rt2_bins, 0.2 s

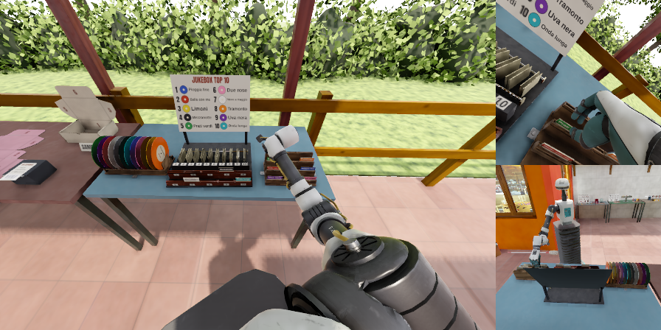R 547 -502 131, 6 -4 -100, 84 -53 7, 13, tips 15 33 124, 24 61 126, 7 60 126, -10 40 66, -21 39 60. Base. Head -32 43. Camera 77 -49 680, 60 -38 -70, -52 -85 1

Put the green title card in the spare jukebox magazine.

0 128 125 124 129 129 128 221 128 128 128 128 128 128 128 128 128 128 128 128 128 128 128 128 128 128 128 128
